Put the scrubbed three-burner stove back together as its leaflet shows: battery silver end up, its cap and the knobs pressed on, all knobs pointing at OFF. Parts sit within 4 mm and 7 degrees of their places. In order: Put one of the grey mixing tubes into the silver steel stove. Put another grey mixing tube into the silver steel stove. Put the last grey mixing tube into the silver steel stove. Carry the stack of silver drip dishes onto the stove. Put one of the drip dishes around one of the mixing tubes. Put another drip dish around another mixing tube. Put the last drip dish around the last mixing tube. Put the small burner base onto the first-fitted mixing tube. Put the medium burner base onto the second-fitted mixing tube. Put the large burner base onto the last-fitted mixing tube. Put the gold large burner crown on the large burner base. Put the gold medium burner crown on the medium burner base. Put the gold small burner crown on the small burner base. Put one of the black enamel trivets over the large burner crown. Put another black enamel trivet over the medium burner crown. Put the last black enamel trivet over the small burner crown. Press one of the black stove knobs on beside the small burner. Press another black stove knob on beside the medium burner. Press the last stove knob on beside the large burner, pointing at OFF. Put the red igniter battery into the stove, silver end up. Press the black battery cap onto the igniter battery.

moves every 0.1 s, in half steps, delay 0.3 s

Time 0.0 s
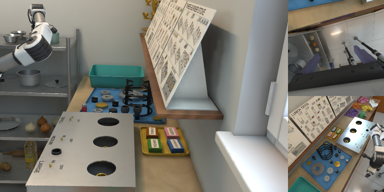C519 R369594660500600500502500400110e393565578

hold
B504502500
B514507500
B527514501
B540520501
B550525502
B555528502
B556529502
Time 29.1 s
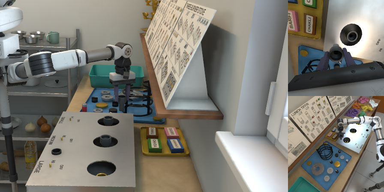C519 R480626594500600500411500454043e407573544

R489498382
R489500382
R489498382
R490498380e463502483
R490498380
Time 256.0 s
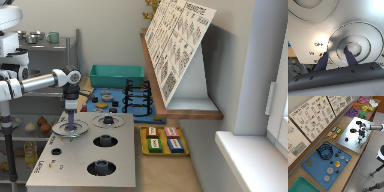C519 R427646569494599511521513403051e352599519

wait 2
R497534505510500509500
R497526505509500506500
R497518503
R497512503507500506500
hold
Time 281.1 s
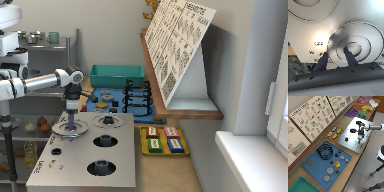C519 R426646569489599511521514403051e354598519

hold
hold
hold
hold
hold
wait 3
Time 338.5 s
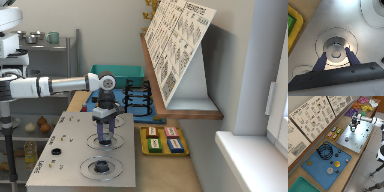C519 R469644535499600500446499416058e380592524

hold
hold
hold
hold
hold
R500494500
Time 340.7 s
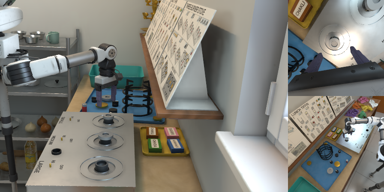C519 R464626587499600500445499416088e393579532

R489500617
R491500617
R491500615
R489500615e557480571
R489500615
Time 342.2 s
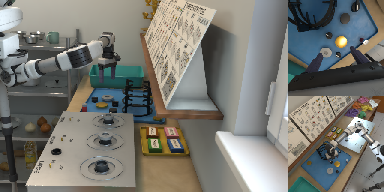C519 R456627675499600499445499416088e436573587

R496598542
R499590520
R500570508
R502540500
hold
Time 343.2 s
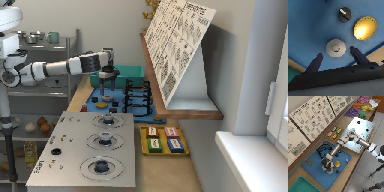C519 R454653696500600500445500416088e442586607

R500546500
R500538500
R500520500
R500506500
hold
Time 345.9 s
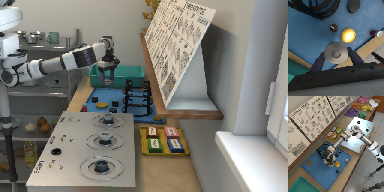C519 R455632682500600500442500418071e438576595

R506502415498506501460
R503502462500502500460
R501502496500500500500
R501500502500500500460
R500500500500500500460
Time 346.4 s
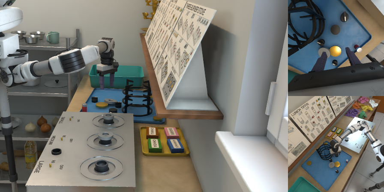C519 R457631656500600500437500423060e430575570

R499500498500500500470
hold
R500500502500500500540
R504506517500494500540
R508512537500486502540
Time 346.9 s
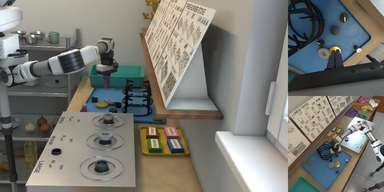C519 R457631656500600500437500423000e429575569

R508516545499476504540
R506514543501468506540
R505512538501466506540
R506514536499464506540
R506514536497464505540
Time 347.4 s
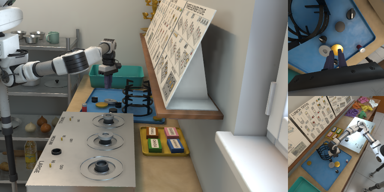C519 R458634663498600500446499416021e433577575

R506514536499464506540
R506512536499466506530
R506514536497466505500
R506514536497464505500
R506518534497464505500
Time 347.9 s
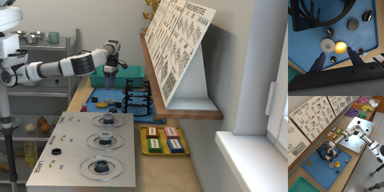C519 R459637672493600497475496403077e438582586

R506524526497466503500
R503532521497466503500
R501540513497470503500
R502544507497478503500
R501532502498488501500
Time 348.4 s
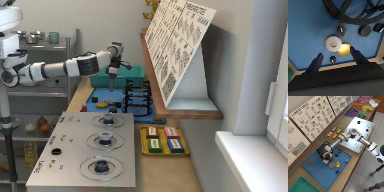C519 R461642680490599491506492401086e441586597

hold
R500502500
hold
R500502500
R498524500500500498500
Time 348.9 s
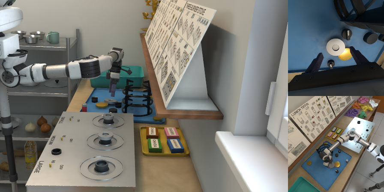C519 R461649681489599488520490403086e442590601

R495550497499500498500
R495560495499500498500
R496552493
R497532495
hold
hold
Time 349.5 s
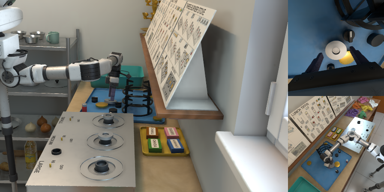C519 R460657681491599487520489403086e443593601

hold
R500500500500500500460
R500500500500500500460
R500500500500500500460
hold
R500500500500500500460
R500500500500500500490
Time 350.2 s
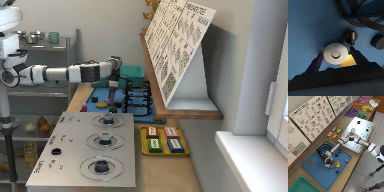C519 R460661680491599487520489403086e443595600

R500488500500500500490
R500458498500500500490
R501426494500502500500
R500400484500506500500
R501394469500510498500
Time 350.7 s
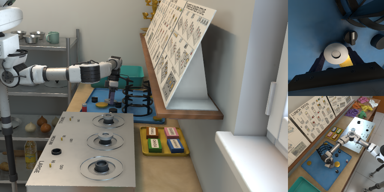C519 R460661680491599487520489403070e443595600

R502400447500512498500
R502422424502516499500
R505452402502522500500
R506478390502524500500
R507492384500524498500
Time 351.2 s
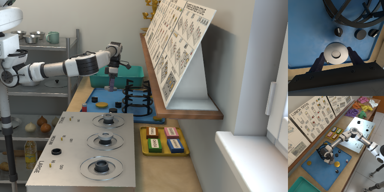C519 R460638674492599488514490402070e440583594

R505498384500524498500
R506500382500524498500
R508500383500524498500
R508500383500524498500
R507500384500524498500
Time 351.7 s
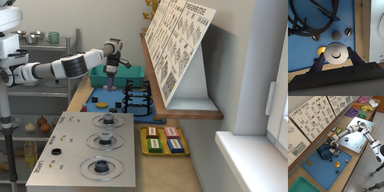C519 R462631647491599492494492401070e431580569

R507500384500524498500
R507498384500522498500e430500432
R505498384500522498500
R506498382500524498500
R508500383500524498500
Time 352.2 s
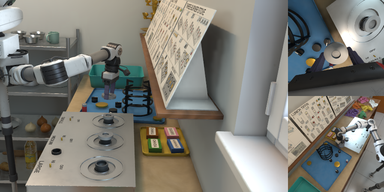C519 R463632617491600495473493404070e415582547

R508500383501524496500
R507500384501524496500
R507498384500524498500
R507498384499524498500
R508498383499524498500
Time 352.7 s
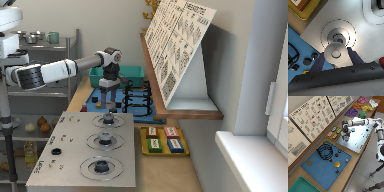C519 R465632587493600498454495412070e398584533

R508498383499524496500
R508500383501524496500
R507500384499524498500
R507500384499524498500
R508498383499524498500
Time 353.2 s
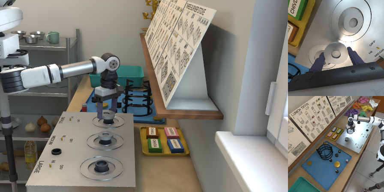C519 R467632557495600500436497423070e385585527

R508498383501524496500
R508498383499524496500
R508498383499522498500
R507498384499520498500
R509502385499516498500
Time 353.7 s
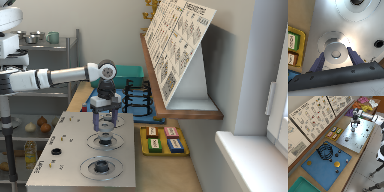C519 R468632527497600501421498439070e381587525

R509508385499512498500
R508518397499508498500
R506530423498504500500
R505534454498502500500
R505520481
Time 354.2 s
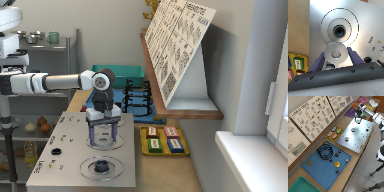C519 R470632497499600501412500453070e386588527

R503506495
hold
hold
hold
hold
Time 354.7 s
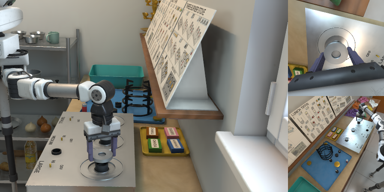C519 R471638486500600500411500455070e392591529

hold
R501498502
hold
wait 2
R497510497498500500500
R495520497496500501500
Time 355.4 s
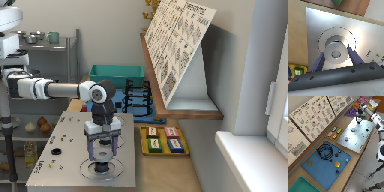C519 R471638486500600500411500455070e392591529

R495524497
R498518500498500500500
R500516500
R500512500
R500508500
hold
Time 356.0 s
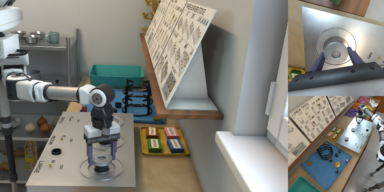C519 R470642486500600498411499455070e390592528

hold
R500502500500500500514
hold
hold
hold
hold
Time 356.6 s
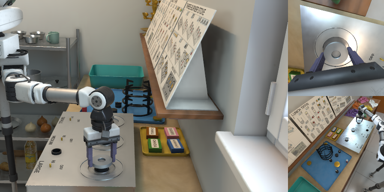C519 R470644486500600498411499455070e390593527

hold
R500482500
R500454502
R497428520
R495418546
R491430574
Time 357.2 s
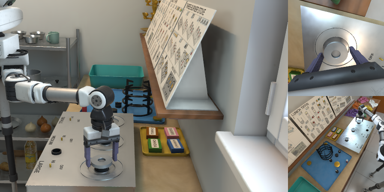C519 R470642486500600498411499455084e389593527

R487456596
R486482610
R485494616
R485500616
R485502616
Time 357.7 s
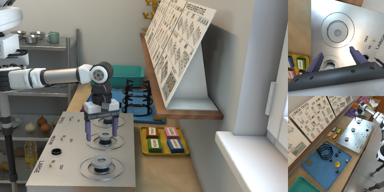C519 R468626502500600497411499455084e383584526

R487502616
R487502616
R487502616
R487502616
R487502616
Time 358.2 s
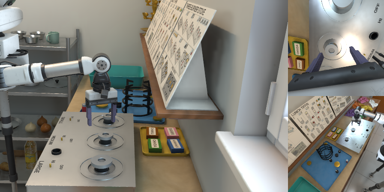C519 R465626531500600497411499455084e376582525

R487500616
R487500614
R487500614
R485502614
R485500616
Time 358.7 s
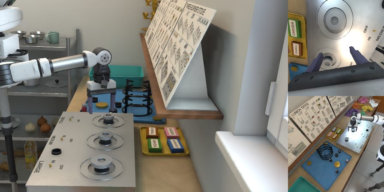C519 R461626561500600498411499455084e378580526

R485500616
R487500614
R487502614502500500500
R487500614
R485500614
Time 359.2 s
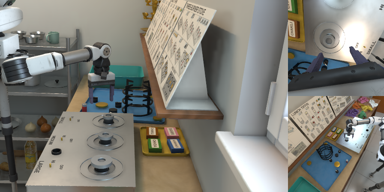C519 R458626590500600498411499455084e389576531

R485500614
R485500616e573500556
R487500614502500500500e578514562
R487500614e574510567
R487500614e566494577
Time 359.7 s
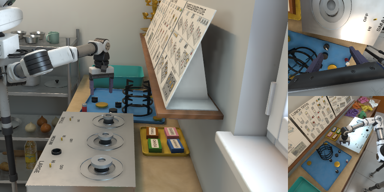C519 R454626619500600498411499455084e404571542

R485502614e559486582
R485508614
R489524606502500500500
R489550596
R493576574
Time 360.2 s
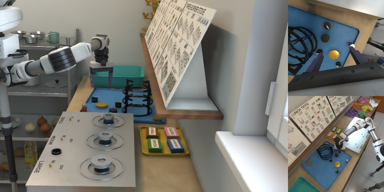C519 R451626648500600499411499455084e422571561

R494594552
R497594528
R499582512
R499556504
hold
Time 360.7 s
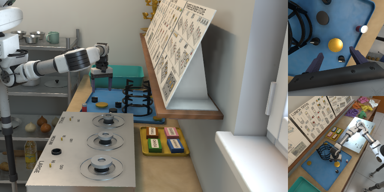C519 R448643668500600499411499455084e434575579

R500506500
hold
hold
hold
R500520500502500500500
R502542500
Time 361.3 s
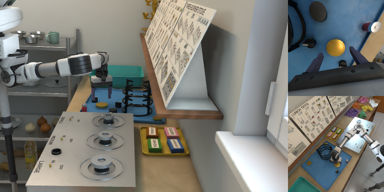C519 R448653669500600499411499455084e436581580

R502548500
R502536500
R500520500
hold
hold
hold
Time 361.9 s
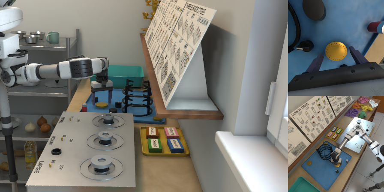C519 R449660669500600500411500455084e437585581

R500500500500500500460
R500500500500500500460
R500500500500500500460
R500500500500500500460
R500500500500500500490
R500500500500500500490
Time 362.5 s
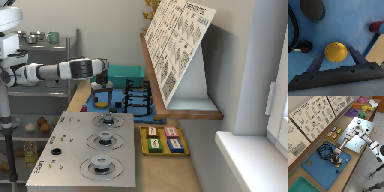C519 R448662669500600500411500455076e437586581

R500482498500498500490
R500450498
R501416494
R501394486
R503388470
R505394452
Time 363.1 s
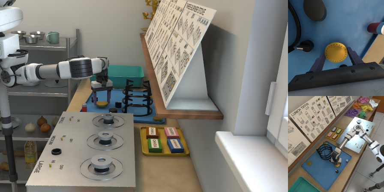C519 R449658669500600500411500454069e437584580

R507416428
R511444404
R514472388
R516490382
R514498382
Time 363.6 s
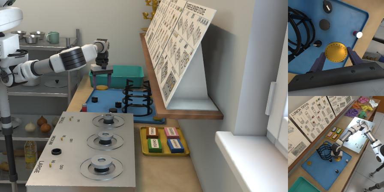C519 R450632659500600500411500454069e429572571

R514500382
R514500382
R514500380
R514500380
R516498382
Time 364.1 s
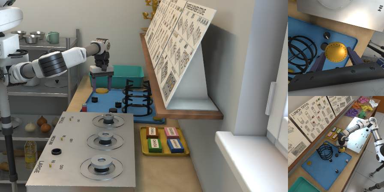C519 R453628630500600501411500454069e414575548

R516498382
R516498382
R514498380
R514498382
R514498382
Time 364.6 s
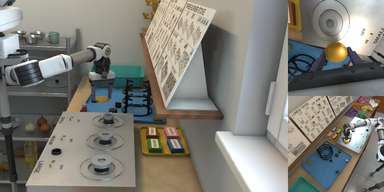C519 R457628600499600501411500454069e396580533

R514498382
R514498382
R514498380
R516498382
R516498382
